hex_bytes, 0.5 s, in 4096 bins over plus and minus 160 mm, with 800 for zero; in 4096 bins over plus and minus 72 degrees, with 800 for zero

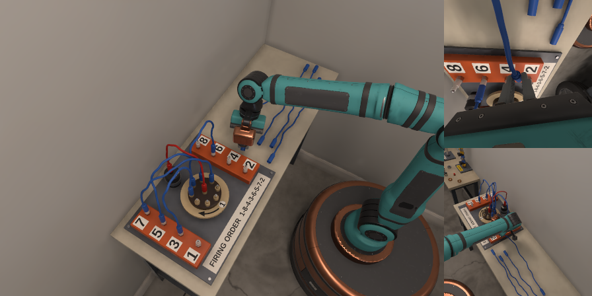R 94 912 597, -8 94 -33, 97 0 -23, 16. Camera 1014, 2 84 54, 100 -2 0

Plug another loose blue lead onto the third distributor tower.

34F70D8027E8AE061BFFD
